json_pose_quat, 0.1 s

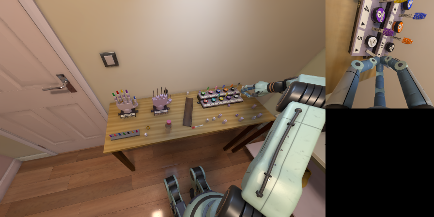R 482 -544 767, 68 14 -72, 72 -25 64, 0, tips 0 -7 147, 6 4 148, -7 4 147. Base. Camera 83 187 1301, 61 -19 -77, -30 -95 0
{"arm": {"position": [0.482, -0.544, 0.767], "rotation": [0.175, 0.718, 0.585, 0.334], "gripper": 0.000, "thumb": [0.000, -0.007, 0.147], "index": [0.006, 0.004, 0.148], "middle": [-0.007, 0.004, 0.147]}, "base": [0.000, 0.000, 0.000]}

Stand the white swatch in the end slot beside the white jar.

{"arm": {"rotation": [0.175, 0.718, 0.586, 0.334], "thumb": [0.000, -0.003, 0.145], "index": [0.000, 0.001, 0.145], "middle": [-0.001, 0.000, 0.144]}}
